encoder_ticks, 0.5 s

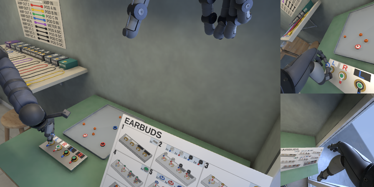R joints 120 34 -75 104 87 -103 69, 479 -100 582, 0 0 -100, 100 0 0, 96, tips 15 -12 123, 21 106 124, 4 106 125, -13 107 122, -28 104 102. L joints 2 69 -59 132 15 -102 152, 240 377 50, 0 0 -100, -9 -100 0, 8, tips 18 -31 107, 18 -62 108, 7 -44 65, -10 -41 58, -21 -41 52. Torso joints 780. Base. Camera 350 -301 618, 34 80 -49, 93 -37 6
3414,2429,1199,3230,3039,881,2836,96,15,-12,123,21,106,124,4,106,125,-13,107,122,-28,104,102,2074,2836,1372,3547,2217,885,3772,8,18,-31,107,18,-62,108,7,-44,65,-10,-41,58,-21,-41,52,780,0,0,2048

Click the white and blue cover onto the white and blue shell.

3414,2430,1199,3230,3039,881,2836,96,15,-12,123,21,106,124,4,106,125,-13,107,122,-28,104,102,2061,2824,1362,3541,2199,885,3782,0,18,-33,105,19,-57,106,7,-44,65,-10,-41,58,-21,-41,52,780,0,0,2048
